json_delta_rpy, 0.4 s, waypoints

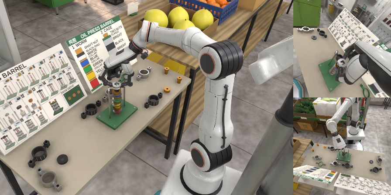R 538 -172 176, -7 13 -99, 92 40 -2, 21, tips 25 38 154, 25 96 156, 9 64 89, -14 61 79, -31 60 72. Base. Camera 73 635 959, 27 -69 -67, -91 -41 6

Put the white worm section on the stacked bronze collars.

{"arm": {"position": {"x": -0.5, "y": -0.1, "z": -6.9}, "rotation": {"roll": 0.0, "pitch": -0.1, "yaw": -0.1}, "grip": 0.04, "thumb": {"thumb_x": 2.0, "thumb_y": 15.9, "thumb_z": -5.9}, "index": {"index_x": 2.4, "index_y": -16.0, "index_z": -6.1}, "middle": {"middle_x": 0.0, "middle_y": 0.1, "middle_z": 0.0}, "ring": {"ring_x": -0.2, "ring_y": 0.4, "ring_z": -0.5}, "little": {"little_x": 0.5, "little_y": -0.1, "little_z": 0.1}}, "base": {"forward": 0.2, "left": 0.0, "turn_left": 0.0}}
